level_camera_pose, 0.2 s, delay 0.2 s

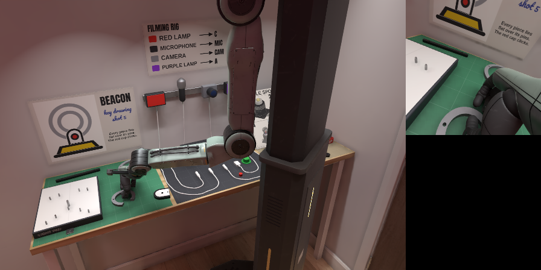R -352 695 877, -28 96 -7, -33 -3 94, 10, tips 22 36 128, 24 77 130, 8 52 90, -13 48 79. Base. Camera 1493, -1 45 89, 100 3 0
R412674469472596493467497594010t500500500i500500500m500500500r500500500 B500500500

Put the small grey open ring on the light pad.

R412675469472596492467498594010t500500501
